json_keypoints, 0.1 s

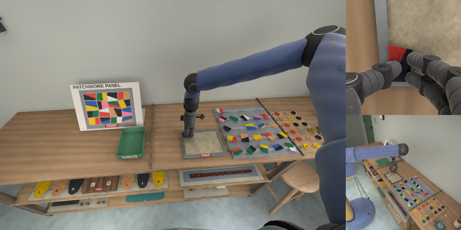R 665 -144 30, 1 0 -100, -100 6 -1, 6, tips 0 -14 177, 15 14 179, -15 14 179. Base. Head -5 45. Camera 137 -12 724, 71 -5 -71, -8 -100 0
{"arm": {"points": [663.3, -144.5, 149.7, 677.7, -144.7, 29.8, 651.8, -143.1, 29.5], "thumb": [0.0, -14.3, 176.8], "index": [15.2, 14.2, 178.7], "middle": [-15.2, 14.1, 178.5]}, "base": [0.0, 0.0, 0.000], "head": [-0.080, 0.781]}

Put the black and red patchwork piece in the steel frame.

{"arm": {"points": [663.2, -144.8, 146.9, 675.0, -144.8, 27.0, 653.3, -143.5, 26.8], "thumb": [0.0, -9.2, 176.8], "index": [15.2, 14.2, 178.3], "middle": [-15.2, 15.0, 178.6]}}
